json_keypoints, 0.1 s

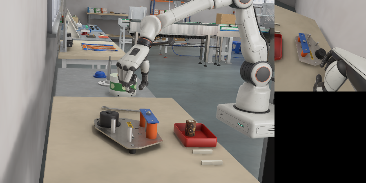R 652 11 975, -8 -5 -100, 85 52 -10, 19, tips 24 37 154, 25 93 156, 9 62 105, -14 57 94, -30 55 84. Base. Camera 1187 1467 1347, -34 -91 -23, -94 33 6
{"arm": {"points": [661.8, 17.4, 1094.8, 635.5, 0.9, 977.3, 668.2, 21.0, 973.5], "thumb": [23.9, 37.3, 154.1], "index": [24.5, 92.6, 156.1], "middle": [8.8, 61.8, 105.2], "ring": [-14.1, 57.1, 93.6], "little": [-30.1, 55.2, 84.5]}, "base": [0.0, 0.0, 0.000]}

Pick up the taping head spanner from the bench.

{"arm": {"points": [659.4, -18.6, 1078.7, 636.7, -38.6, 961.3, 662.6, -15.7, 957.5], "thumb": [23.8, 40.3, 153.1], "index": [24.5, 90.6, 155.1], "middle": [8.8, 61.8, 104.8], "ring": [-14.1, 57.0, 93.1], "little": [-30.1, 55.2, 83.5]}}
